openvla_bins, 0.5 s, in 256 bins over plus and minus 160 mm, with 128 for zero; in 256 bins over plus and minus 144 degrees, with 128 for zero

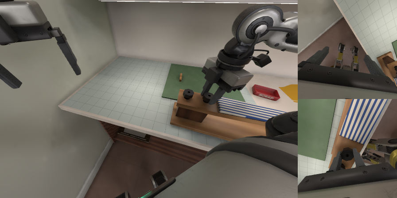R 213 -8 353, 0 69 72, 27 70 -67, 34. L -235 -56 229, 0 69 72, 90 -31 30, 110. Base. Camera 396, 0 -69 -72

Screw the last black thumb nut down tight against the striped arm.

128 128 128 128 165 167 56 128 128 128 128 128 128 255 128 128 128
